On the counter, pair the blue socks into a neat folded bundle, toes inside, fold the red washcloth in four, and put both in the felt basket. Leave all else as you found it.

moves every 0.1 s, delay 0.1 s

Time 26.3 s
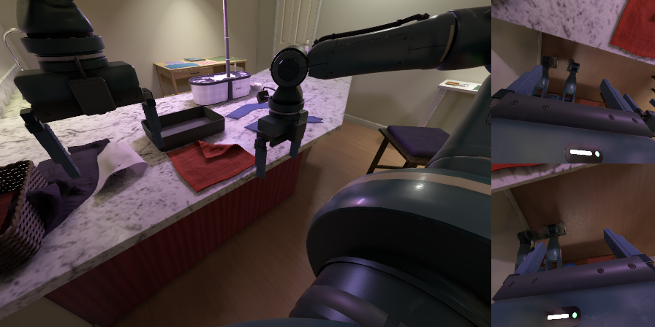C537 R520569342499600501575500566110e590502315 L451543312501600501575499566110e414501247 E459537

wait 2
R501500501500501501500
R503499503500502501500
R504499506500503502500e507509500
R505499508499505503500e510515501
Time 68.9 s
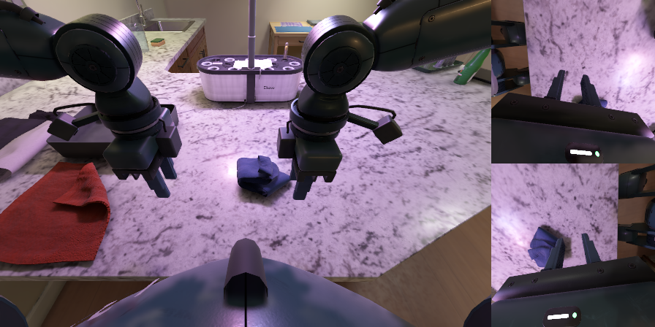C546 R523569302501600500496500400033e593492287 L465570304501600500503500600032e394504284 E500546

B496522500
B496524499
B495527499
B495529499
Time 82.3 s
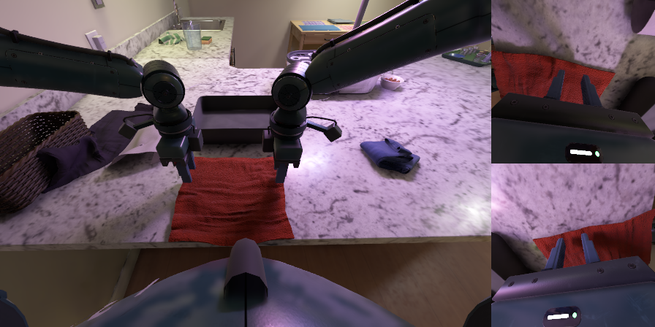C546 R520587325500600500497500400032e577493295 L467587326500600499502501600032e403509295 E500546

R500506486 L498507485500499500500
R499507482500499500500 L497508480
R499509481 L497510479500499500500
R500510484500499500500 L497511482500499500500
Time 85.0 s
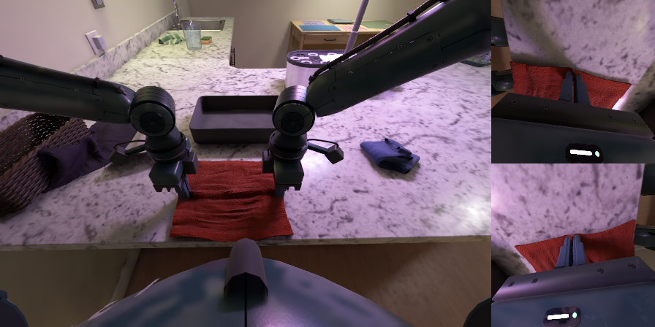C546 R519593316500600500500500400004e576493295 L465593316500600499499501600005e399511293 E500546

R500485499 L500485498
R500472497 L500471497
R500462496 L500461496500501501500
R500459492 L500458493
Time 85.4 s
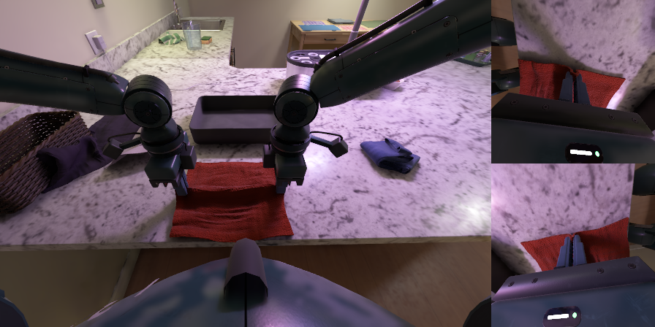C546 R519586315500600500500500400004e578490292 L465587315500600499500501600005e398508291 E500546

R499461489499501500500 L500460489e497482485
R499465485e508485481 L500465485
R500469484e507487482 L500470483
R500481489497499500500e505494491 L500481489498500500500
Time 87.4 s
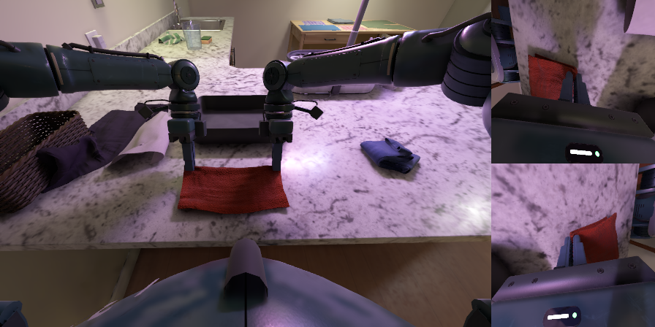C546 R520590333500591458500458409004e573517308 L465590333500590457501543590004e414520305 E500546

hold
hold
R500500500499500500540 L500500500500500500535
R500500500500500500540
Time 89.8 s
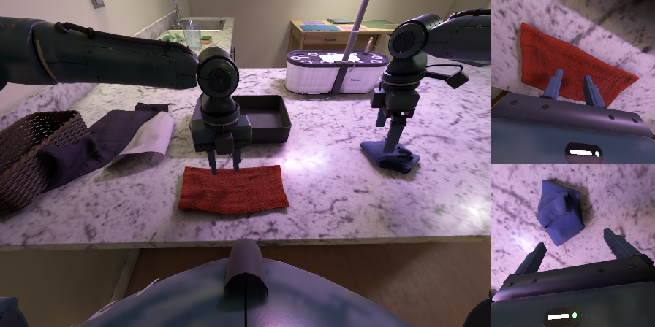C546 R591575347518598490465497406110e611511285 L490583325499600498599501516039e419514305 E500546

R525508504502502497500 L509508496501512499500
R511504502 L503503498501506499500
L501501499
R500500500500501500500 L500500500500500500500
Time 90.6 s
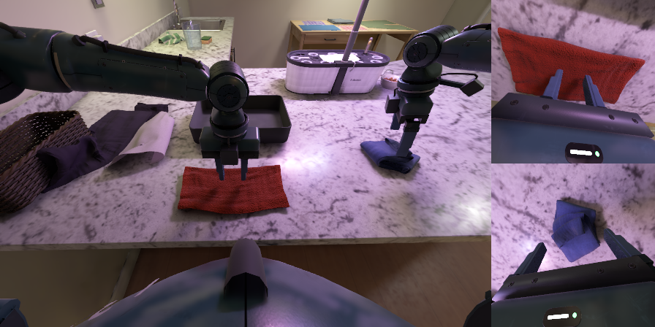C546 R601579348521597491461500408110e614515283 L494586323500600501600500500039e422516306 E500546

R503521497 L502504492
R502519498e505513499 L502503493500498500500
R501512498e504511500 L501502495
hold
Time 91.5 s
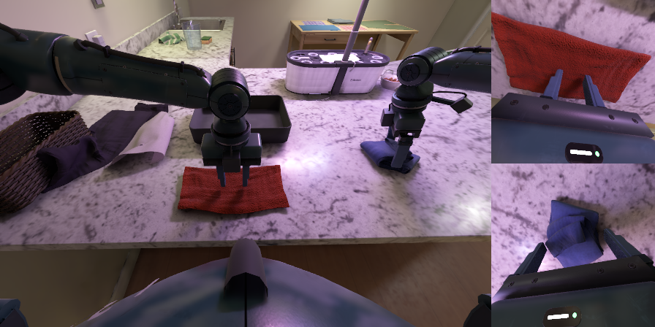C546 R602587347521597491461500408110e616520283 L494588320500600501600500503039e422517307 E500546

R501516500 L500512500
R501513500 L500510500
R501509500 L500507500
R501506500 L500505500
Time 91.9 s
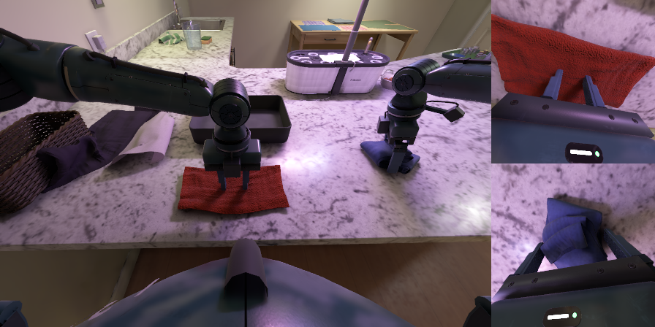C546 R602593347521597491461500408110e616523283 L495592320500600501600500503039e423519307 E500546

hold
R501505500
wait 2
R501505500499499500460 L500504500499500501490
R501506500499499500460 L500504500499500501490
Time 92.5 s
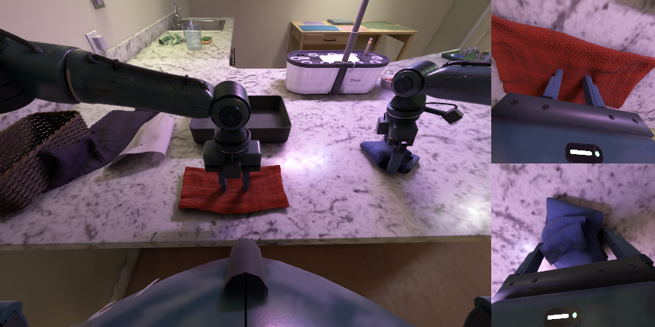C546 R602593347521597491461500408109e617523284 L495593320500600501600500503039e423519308 E500546

R501505499500500500460 L500504500500500500490
R500505498500500500490 L499504500500500500490
R501505500500500500490 L499504500499500500490
R502506502499500500490 L500504500499500501490
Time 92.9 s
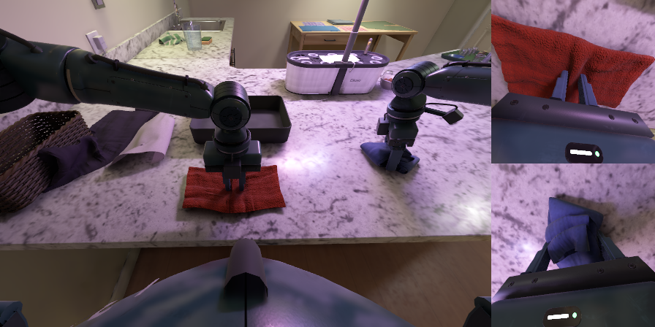C546 R602593347521597492461501408084e617523283 L495593320500600501600500502020e423519308 E500546

R501505499499500500490 L499504500500500501490
R500505499499500500490 L499504500500500500494
R500505498499500500490 L499504500499500500494
R499506497499500500490 L500504500499500500495
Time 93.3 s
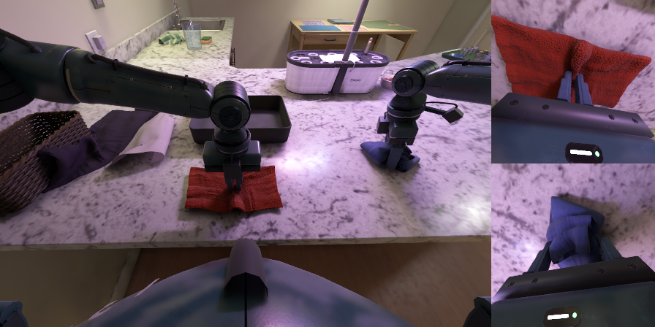C546 R603593348521597491461500408072e616523284 L494593320500600501600500502009e423519308 E500546

R500505498499500500490
R501505499499500500490
R501504499500500500490 L500503500
R501504499500500500490 L500502500
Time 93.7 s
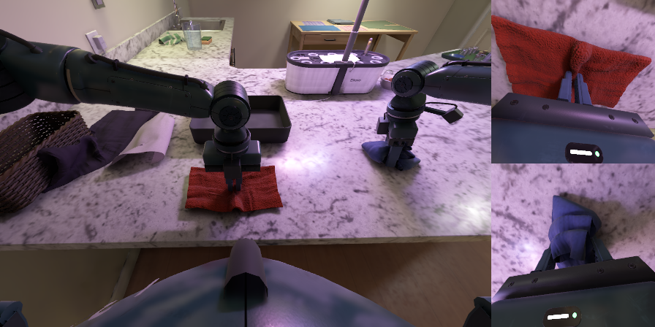C546 R602593347521597491461500408055e617523284 L495593320500600501600500502008e423519308 E500546

R501503500499500500490
R501503500499500500490 L500502500
R501503500500500500490
R500503499500500500490
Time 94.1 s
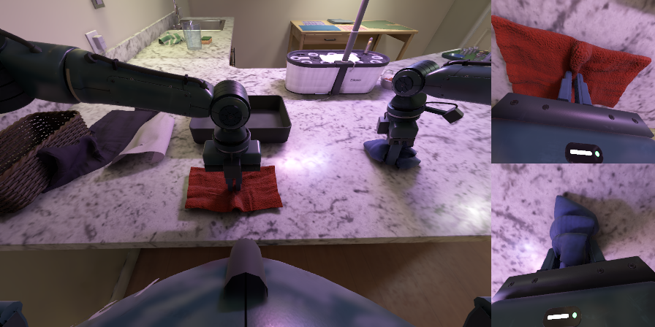C546 R603593347521597491461500408039e617523283 L495592320500600500600500502008e423519308 E500546

R500503499499500500490
R501503500499500500490
R501503499499500500490
R500503499500500500490
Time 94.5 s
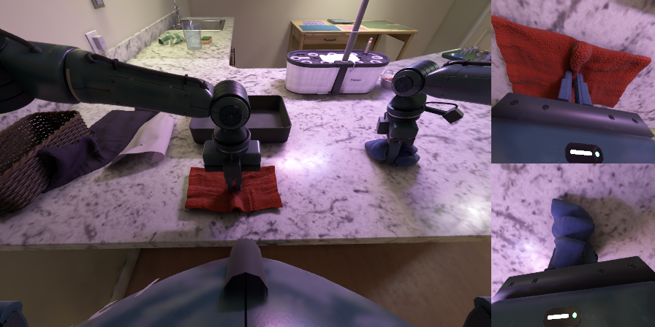C546 R603593347521597491461500408022e617523283 L495592320500600500600500502008e423519308 E500546

R500502498
R500499498 L500497500
R500495498 L500489500
R499486499 L500477500
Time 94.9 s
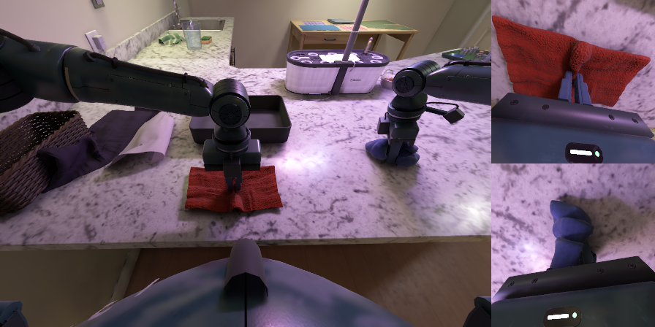C546 R603593347521597491461500408019e617523283 L494591320500600500600500502008e422519307 E500546

R498478500 L500465500
R499474500 L500458501
R499473500 L501457501e500479492
R500473500e498488498 L501457502e501479492
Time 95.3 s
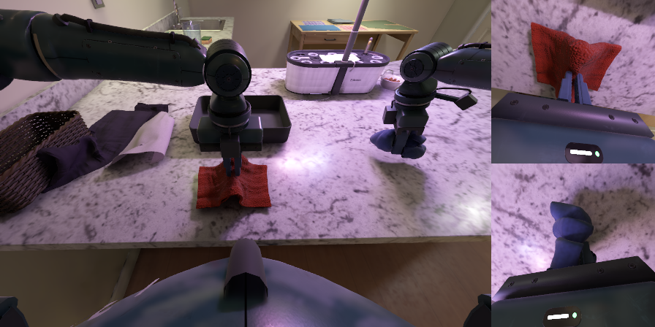C546 R602583347521597491461500408019e617521282 L494576320500600500600500502008e421513305 E500546

R500474500 L500457503e502481492
R500475500 L500458504e502483493
R499475500 L500459504e504484493
R499479500 L500466503e504486494
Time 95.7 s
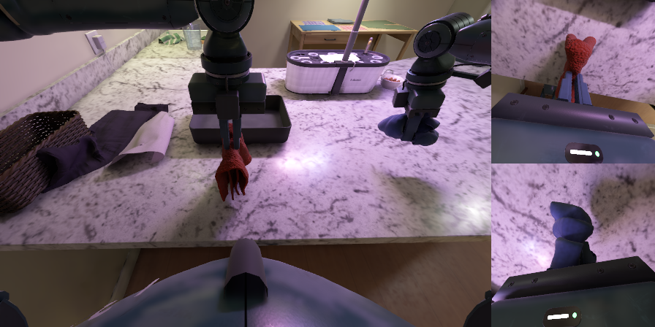C546 R602572346521597491462500408019e616516281 L495558321500600500600500502008e422505302 E500546

R500486500 L500476502
R500492501 L500487502
hold
R500500500
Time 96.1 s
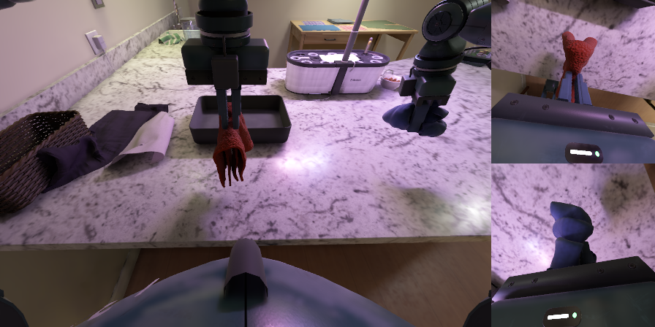C546 R602567346521597491462500408019e616514281 L494549322500600500600500502008e423501300 E500546

hold
hold
hold
hold
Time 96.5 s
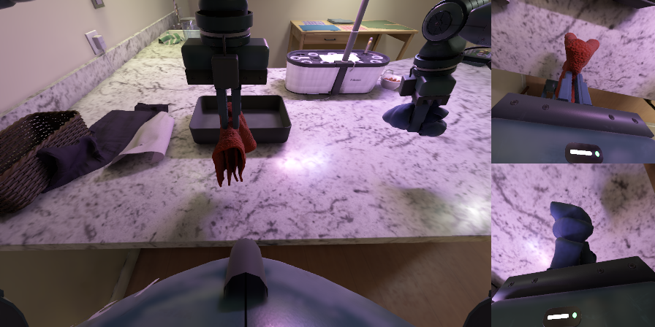C546 R602567346521597491462500408019e616514281 L494549322500600500600500502008e423501300 E500546

R501501500
L500501500
hold
hold
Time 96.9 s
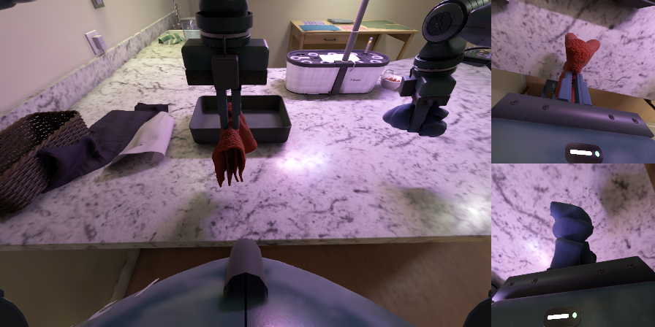C546 R602567346521597491462500408019e616514281 L494549322500600500600500502008e423501300 E500546

hold
hold
hold
hold
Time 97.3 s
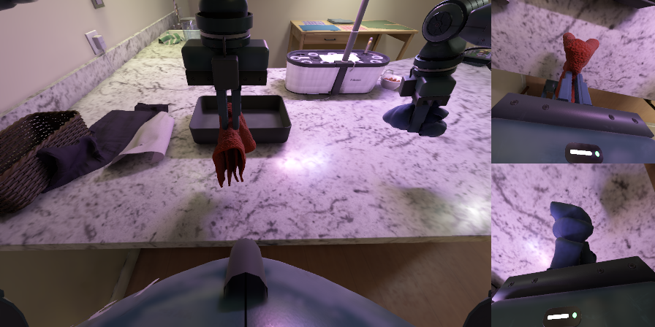C546 R602567346521597491462500408019e616514281 L494549322500600500600500502008e423501300 E500546

R498499500500497500500 L504497509503500499500
R495499501500495499500 L509495521506500497500
R492498502500491499500 L515492538511500495500
R489498502500488499500 L519490550515500494500
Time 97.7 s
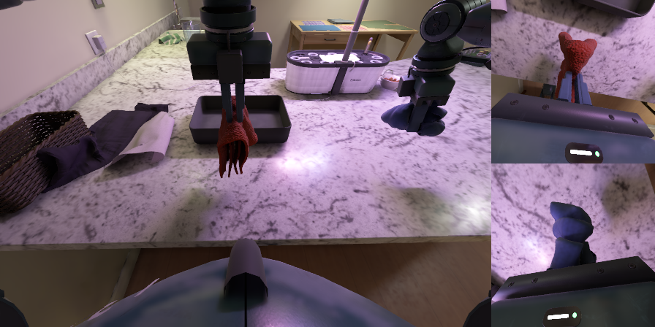C546 R601567347522597492466500406019e615514281 L497548328503600506600497502008e424501301 E500546

R489498502500488500500 L522491556515500493500e518500504
R491498502500490500500 L522495556514500494500
R492499502500492500500 L520498556512500495500
R493499501500493499500 L519501555510500495500
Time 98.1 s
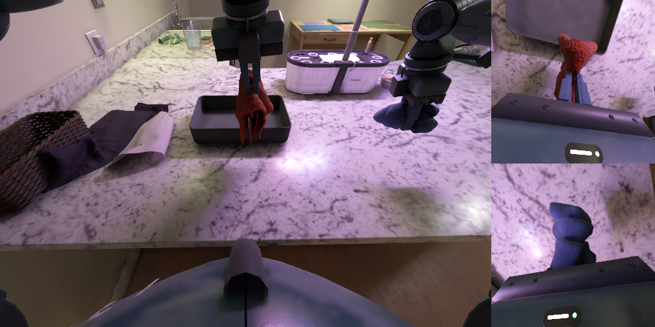C546 R597566347524597496482501402019e615513281 L506545352511596526599489501007e432502303 E500546

R494499501500493499500 L519502555509500495500
R494498501500492500500 L520504555510500496500e534513507
R493498501500492500500 L519508552509500496500e534516505
R492498501500491500500 L516514545507500495500e530520505
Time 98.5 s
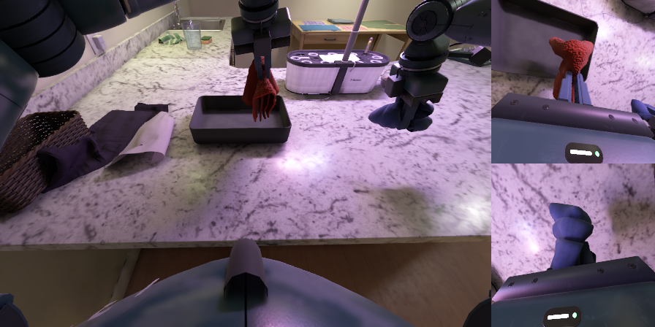C546 R594566348525597499493501400019e614513282 L513546374516591537599483499007e445508306 E500546

R490498502500489499500 L509524530503501495500
R488498503500488499500 L502531514499501496500
R488498502500487499500 L492532504496501496500
R488498502500487499500e497495501 L484529500495501497500
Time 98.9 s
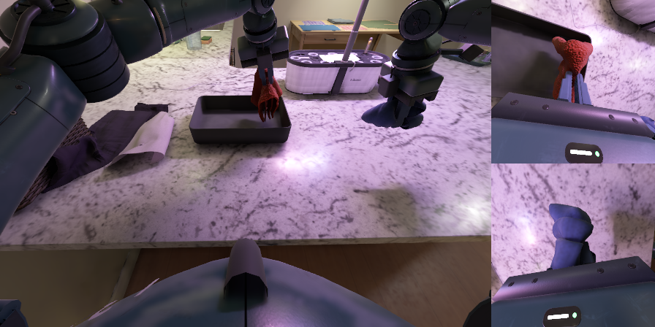C546 R589565349526597503509501400019e613512282 L516557385521590539597477498007e453516309 E500546

R488498502500488499500 L477523499495502497500
R489497502500489499500 L474518499495502497500
R489498502500488500500 L471517499496501496500
R489498502500488500500 L470518499496501496500e469509500
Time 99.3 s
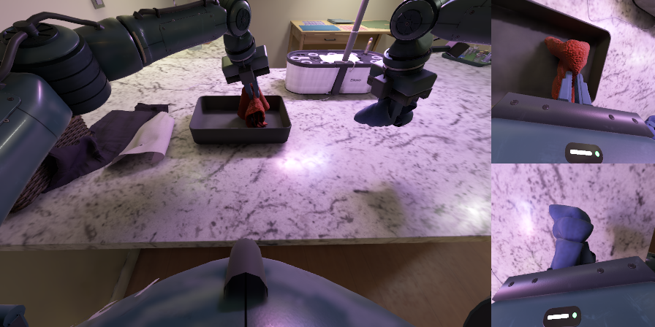C546 R585564350526596508526501403019e612511283 L506566385526591532596473498007e443522311 E500546

R489498502500488499500 L469518499496501496500e470510499
R488497502500488499500 L468519499495501496500e472511498
R488497502500487499500 L469519499496501496500
R488498502500487499500 L470520499496501496500
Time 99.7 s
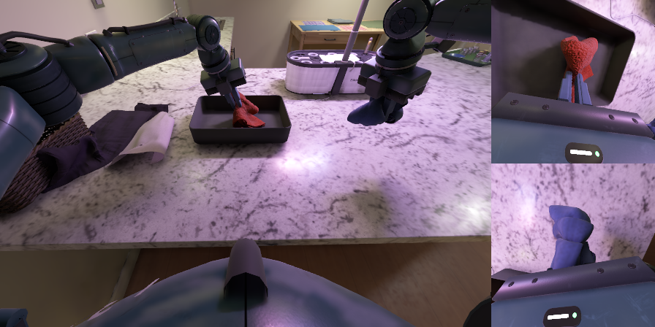C546 R580563350525596513543501410018e611510284 L493574384531591526595468499007e430526311 E500546

R488498502500487499500 L471521499495501496500
R487498502500486499500 L472521499495502496500
R485497503500485500500 L473520499495502496500
R485497503500485500500 L475518500495501496500
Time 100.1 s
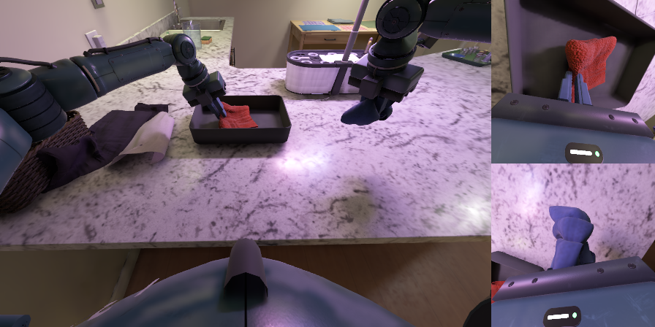C546 R574562351524595518560500420018e610510284 L481583384537591520593463499007e421532309 E500546

R488498502500488499500 L481514500496501497500
R492499501500491499500e497496501 L488509500
R496499500 L494504500499500499500
hold
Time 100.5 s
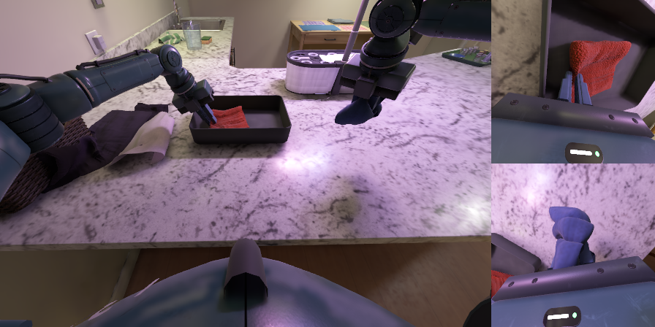C546 R570561352522595522572500430018e609509285 L473589384540590515592460499007e417537308 E500546

hold
hold
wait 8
L500500500500500500516
L500499500
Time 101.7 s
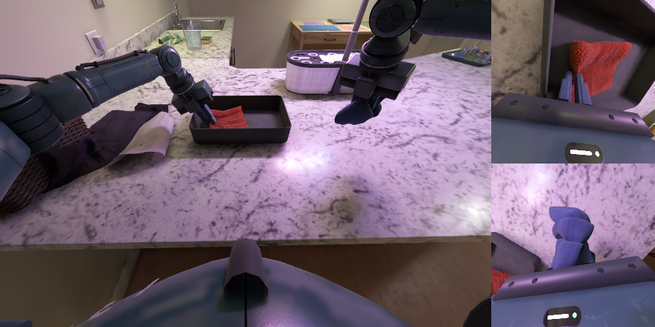C546 R570561352521595522572500430018e609509285 L473589384540590515591459500007e417538308 E500546

hold
L500497500
L499494499
L498487499
